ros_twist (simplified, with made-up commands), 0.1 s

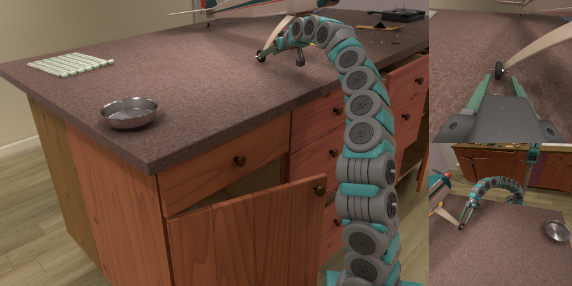R 386 -657 956, 58 -66 -48, -75 -67 0, 46. Camera 226 734 1308, 24 -86 -46, -97 -24 -5

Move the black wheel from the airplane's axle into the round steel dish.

twist: {linear: {x: 0.026, y: -0.030, z: -0.022}, angular: {x: 0.00, y: 0.00, z: 0.00}}
gripper: {position: 0.046}
